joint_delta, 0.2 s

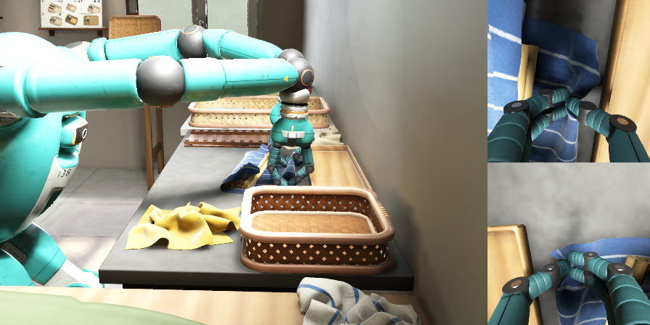R joints 122 40 -83 53 100 -90 -141, 658 -118 16, -5 0 -100, -100 1 5, 0, tips 0 -6 142, 12 7 144, -12 7 144. L joints 132 31 -104 46 -62 80 39, 662 47 20, 0 -1 -100, 100 -1 0, 0, tips 0 7 141, 12 -8 144, -12 -8 144. Torso joints 328. Base. Camera 609 -1269 391, -4 96 -27, 100 4 0

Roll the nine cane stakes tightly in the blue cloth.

R499505501511500501506500t500509496i500493497m500492497 L500500500500500499500500t500493497i500507498m500507497 B500500500
